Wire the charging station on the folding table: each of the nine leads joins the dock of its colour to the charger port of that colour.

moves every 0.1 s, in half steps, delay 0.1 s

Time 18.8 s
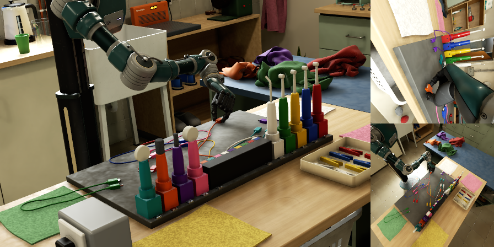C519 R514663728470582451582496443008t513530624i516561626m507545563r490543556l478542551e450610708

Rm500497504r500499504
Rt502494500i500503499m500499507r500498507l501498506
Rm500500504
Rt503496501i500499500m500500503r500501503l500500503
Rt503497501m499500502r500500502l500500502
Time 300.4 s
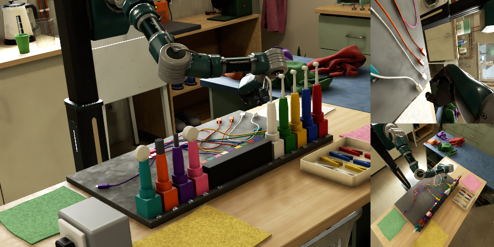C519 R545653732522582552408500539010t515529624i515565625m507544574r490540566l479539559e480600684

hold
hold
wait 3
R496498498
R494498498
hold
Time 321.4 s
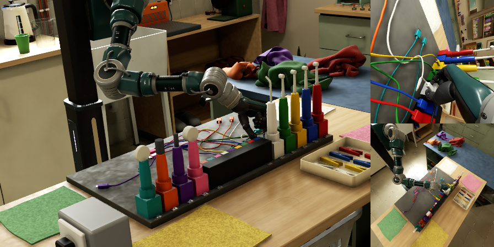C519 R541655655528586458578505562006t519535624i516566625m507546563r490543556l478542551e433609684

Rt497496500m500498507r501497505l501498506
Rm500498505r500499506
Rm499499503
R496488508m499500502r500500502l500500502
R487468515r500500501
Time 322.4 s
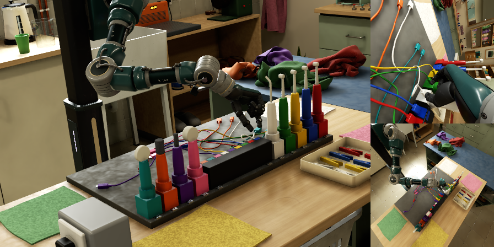C519 R538647664534586462569504572012t515527625i516567625m506543573r490540565l478539559e428606684

R496502548500460500500
R496502548500460498500
R496502548500460498500
R496500548500460498500
R496500548500460500500
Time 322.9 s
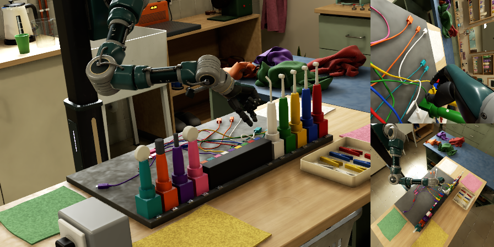C519 R537647675546585476541504591013t515527625i516567625m506543574r490540566l479539560e428605683

R496502548500460500500
R496502546500460498500
R496502546502460498500
R496500546502460500500
R498500548500460500500
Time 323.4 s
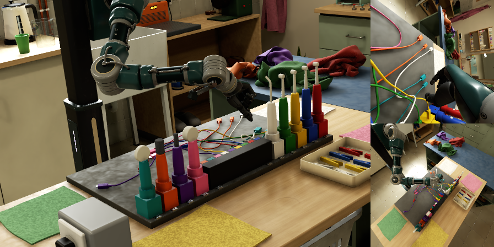C519 R536648687553585494507503600013t515527625i516567625m506543574r490540566l479539560e432604681

R498500546500460498500
R498502546502460498500
R498502546502460500500
R498502548502460500500
R498502546500460500500
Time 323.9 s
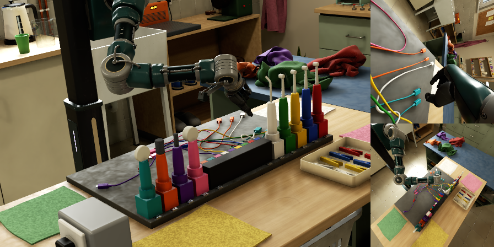C519 R536648699553584513472502596013t515527625i516567625m506543574r490540566l479539560e439603679

R498502546502460500500
R500500546502460500500
R500500548502460498500
R500502548500460498500
R500502548502460500500
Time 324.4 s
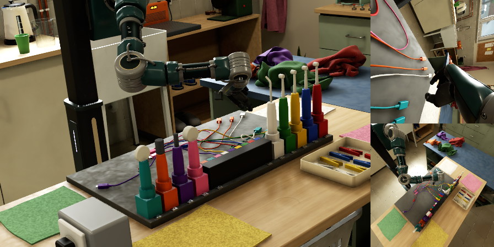C519 R535648711546583532441502581013t515527625i516567625m506543574r490540566l479539560e449602678

R500500546502458500500
R500500546502458500500
R500502548502460500500e558486501
R500502548502460500500e560484503
R500502548502460500500
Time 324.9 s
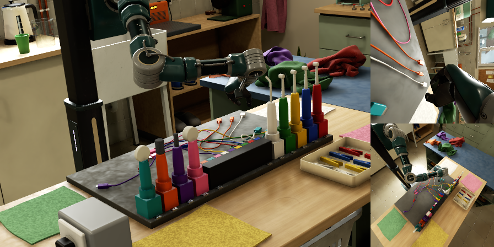C519 R535649723532582547417501555013t515527625i516567625m506543574r490540566l479539560e461600678

R500504546500462500500
R500508544500466500500
R500516536502470500500
R499526526502478500500
R499524516500488500500
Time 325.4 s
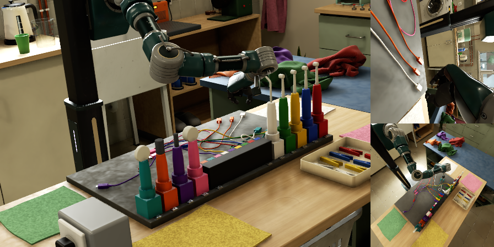C519 R535652734516582555404500528013t515527625i516567625m506543574r490540566l479539560e475598681

R498514508
R498502502500498500500
hold
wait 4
R496498500
hold
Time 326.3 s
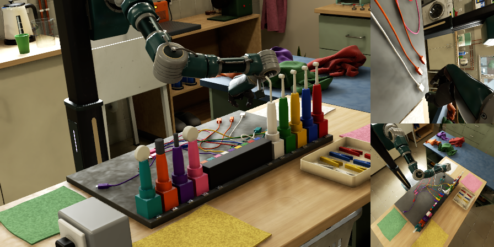C519 R535654735514582556403500524013t515527625i516567625m506543574r490540566l479539560e477599682

hold
R496500502
hold
R498502502
R498514502500500502500
R498528502502500504500
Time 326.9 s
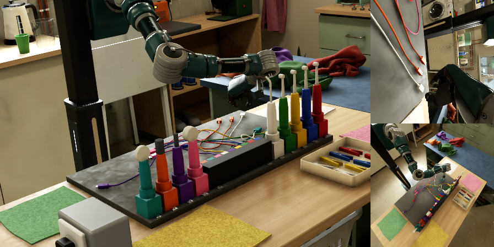C519 R535654735514582556403500524013t515527625i516567625m506543574r490540566l479539560e477599682

R496538500502502504500
R498538500502500504500
R496532502500500502500
R498522502
hold
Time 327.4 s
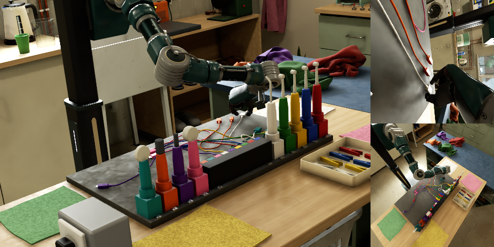C519 R534663735511582557403496525013t515527625i516567625m506543574r490540566l479539560e479602685

R498508502t502499500
Rt503499500
Rt504499500
hold
R498504502500498500500t505499500
R500500502498492500500t504501500
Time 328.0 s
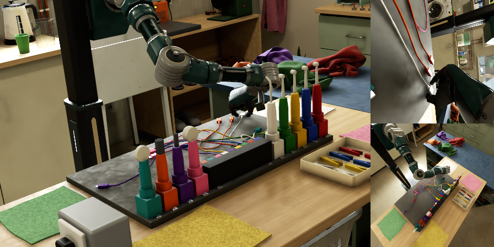C519 R534663735512582557403497525013t513527624i515567625m506543574r490540566l479539560e479603686

R500498502498492502500t503509498i501493498m500500499r500500499l500500499
Rt503518495i502484495m500500497r500500497l500500497
Rt504526491i504476491
R496498500t503518494i502484495m500500497r500500497l501500497
Rt502509498i501492498m500500497r500500497l501500498
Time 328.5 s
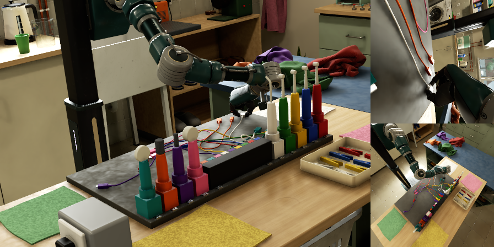C519 R535663735509582557402496521003t514534622i517560623m506543571r490540563l479540557e480602686

Rt502506499i500495499m500500497l501500498
Rm500500497r500500497l500500498
Rt501509498i500492498m500500497l500500498
Rm500500497r500501497l500500498
R498494502
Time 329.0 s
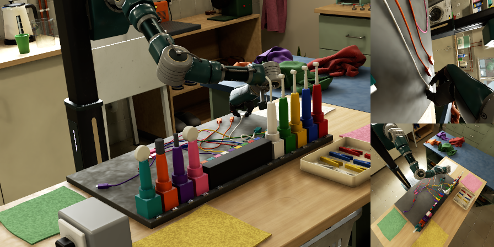C519 R534663735509582556402496521004t515533623i516561624m506543567r490540559l479540554e480602686

R498474502t502510497i502491497m500501498r500501498l500501498
R496450498500502498500e497476480
R489432481500510498500
R482426463500522500500t501511497i501489497m500501498r499501499l500501499
R474436449502534502500
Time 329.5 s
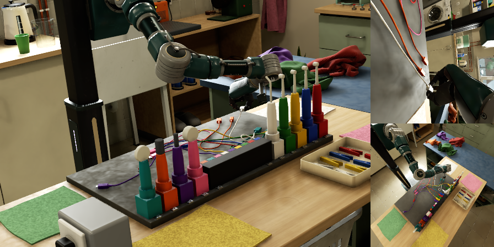C519 R534655734511582556403497523004t515534623i517561624m507544564r490541557l479541552e478598682

R470450443502540502500t502514496i502487496r499501499
R469464439500542500500t502516494i502484494r500501499
R471466439500540500500t503519493i503482492
R473468439500540500500t503521492i503479491
R475468441500540500500t502518494i503482493r500501500
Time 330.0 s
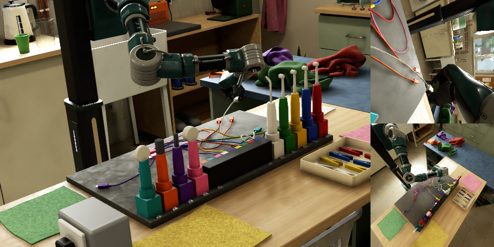C519 R528642719528582550415496553003t514534623i516560624m507545562r490543556l478541551e458598676

R473470441500542500500t503521492i504480492e428498497
R472468443500542502500t502514495i502487495
R472468443500540502500t502509497i501491497
R474468443502540500500t502511497i500490497
R474468443502540500500t502510497i501491497
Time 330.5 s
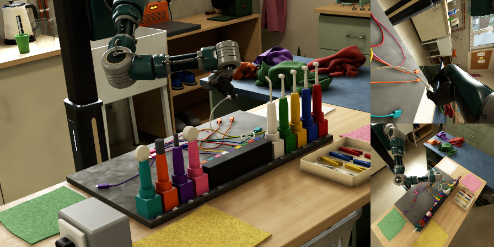C519 R522634703543582538439496579004t514534624i516560624m507545562r490543556l478541551e439597676

R476470443500542500500e451520524
R476476443500540500500e457524526
R476486445500540500500t501511497i502489497
R476496443500540500500t501509497i502490497
R478504443500542500500e465520526
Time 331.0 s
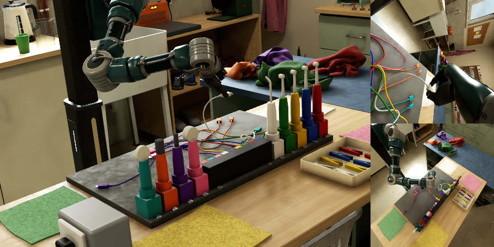C519 R516628687554582521470495595004t515534624i516561625m507545562r490543556l478541551e426601681

R476514445500542500500e474536537
R478524445500542500500t501511497i501489496
R478528445500540500500t501510497i501490497
R478530445498540500500
R478528445498540500500
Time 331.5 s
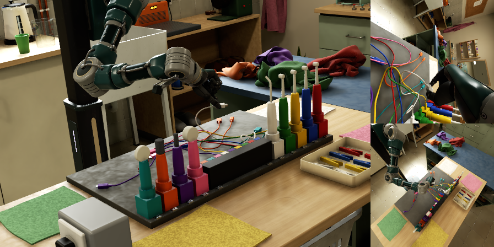C519 R511632672558581502506494600004t514533624i516560624m507545562r490543556l478541551e418607688

R478530445500542500500
R478530443500542500500
R480530445500542500500
R480528445498540500500
R480528445498540498500t502511497i502489496
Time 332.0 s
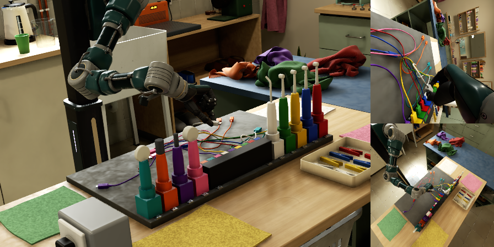C519 R505640656555582482541493591004t514533624i516561625m507545562r490543556l478541551e412610695

R480528443498540498500
R482532443500540500500t501511497
R486536443500538500500t501510497i501491497
R492540448500534500500t501513496i501489496
R502542460498522500500t502516495i502486495
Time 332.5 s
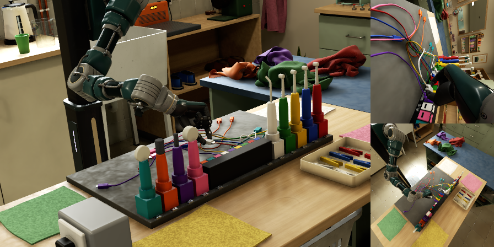C519 R501648641546582464569493572004t514533624i516560624m507545562r490543556l478541551e411614699

R509536474498510500500t502518494i503483494
R508522490t502521492i503481492
R504508498t502513496i502488496
Rt501509497i501491497
Ri502491497
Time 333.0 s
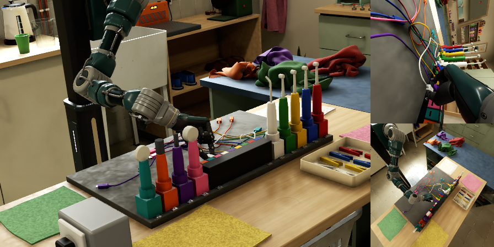C519 R501655634542581460576493565004t514534624i516560624m507545562r490543556l478541551e415616700

R500498504
R502498502500504500500
R506498500500508500500
R512498499498512500500
R516500499498514500500
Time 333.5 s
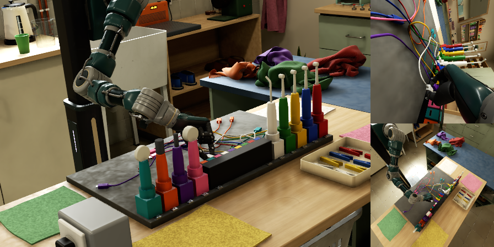C519 R502655634541581459577493563004t514533624i516560625m507545562r490543556l478541551e415616700

R518500501500512500500
R516500505500508500500
R512498505
R506498504t502511497
hold
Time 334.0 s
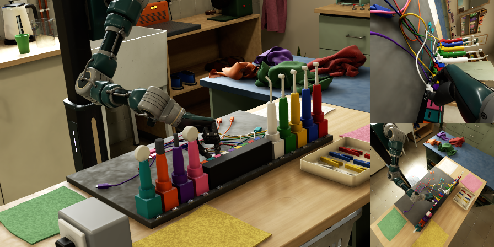C519 R505656633537581455582493556004t514533624i516560624m507545562r490543556l478541551e416617701

hold
hold
hold
hold
R502498504
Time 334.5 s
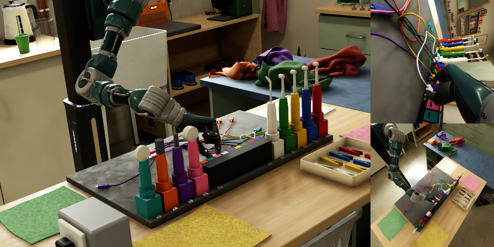C519 R505655633537581455582493556004t514533624i516560624m507545562r490543556l478541551e416617701

hold
hold
hold
hold
R504500506
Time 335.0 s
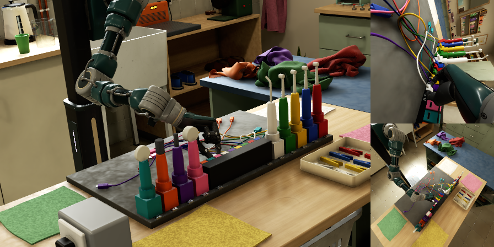C519 R506655633537581455582493556004t514533624i516560624m507545562r490543556l478541551e416618701

R506500506
R504500506
R502500504
hold
hold
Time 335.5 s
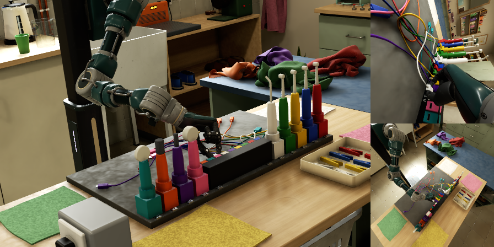C519 R506655634537581455582493556004t514533624i517560624m507545562r490543556l478541551e416618701

R498500500500494502500
R496498498500490502500
R492498496500486502500
R490496496502484502500
R492496498502484502500
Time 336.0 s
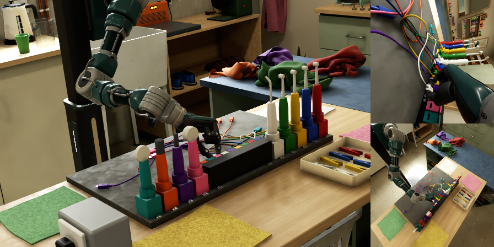C519 R505656633539582457579494561004t514533624i516560624m507545562r490543556l478541551e417616699

R494496500502488502500
R498498502500494502500
R500498502
hold
hold
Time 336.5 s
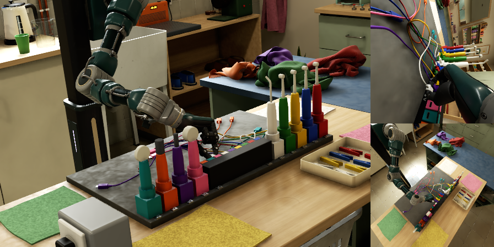C519 R504655633541583462573495568004t514533624i516560624m507545562r490543556l478541551e417614696

R502500496500502500500
R506500490
R506500492500502500500
hold
R500498502
hold
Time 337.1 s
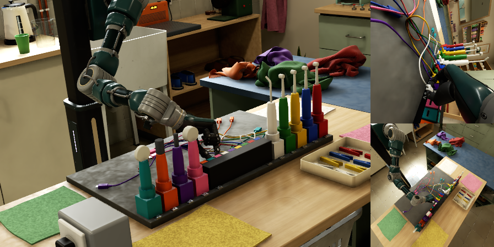C519 R505656631541583461574494567004t514533624i516560624m507545562r490543556l478541551e419614695

hold
R502498500
R504498496
R506498494
R506498496
R502498498
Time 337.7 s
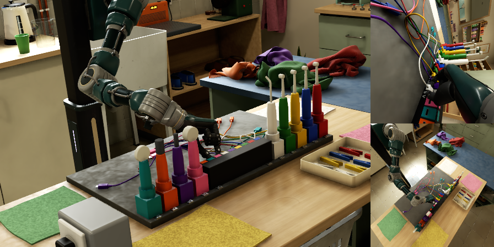C519 R506655630541583461574494567004t514533624i516560624m507545562r490543556l478541551e420614694

R500496498
R502498500t501514496i501487496
R506500502t502517494i502485494
Rt502519493i503482493
R502500498t502521492i504479492
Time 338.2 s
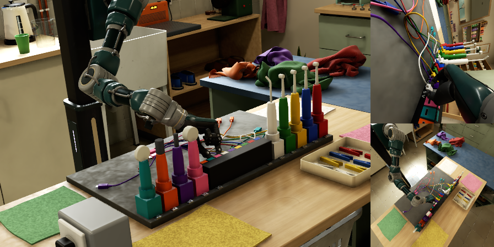C519 R506655629541583461574494567004t515534624i516561624m507545562r490543556l478541551e420614694

R502500496t502524490i503477490
R504498496t502525489i502476489
R508498496
R510498494t504524490i498476489
R510500490
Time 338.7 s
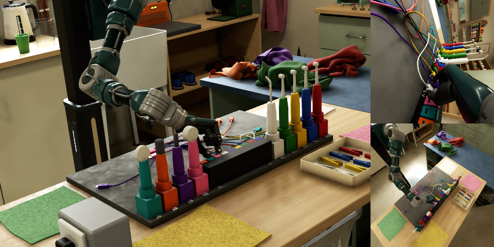C519 R506655629541583462574494567003t513535623i516560624m507545562r490543556l478541551e421613693

R511500488
R508500490
hold
hold
R508504492t503530486i506472486
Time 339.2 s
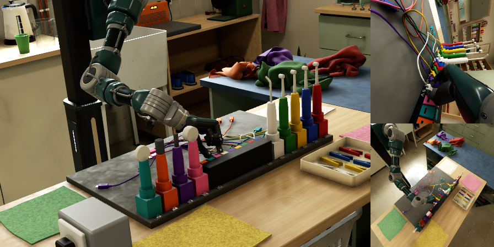C519 R507655628541583462574494567003t516534624i516560624m507545562r490543556l478541551e422613692

R510506490t503531486i506471486
R513504489498502498500i506470485
R513502489t504531485i506471485
hold
Rt502531485
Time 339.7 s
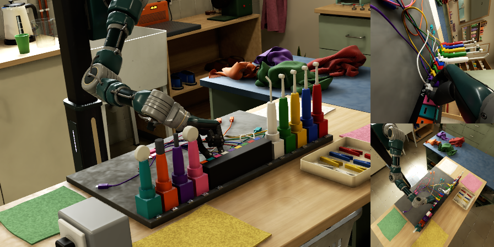C519 R508655627541583462574494567002t517535623i516560624m507545562r490543556l478541551e423613692

hold
hold
R504500498
R500500502t501523490i504477490
R498500500t500508498i501492498
Rt501500500i500501500
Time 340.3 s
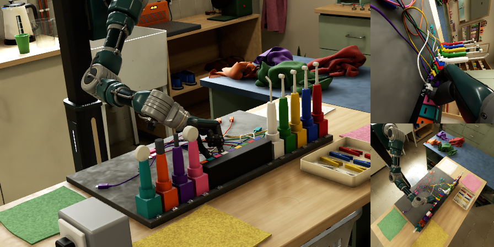C519 R508655627541582462574494567003t516535623i516561624m507545562r490543556l478541551e423613692

R498500498t500499500i500501500
Rt500499500
hold
hold
R494482508
R487462515
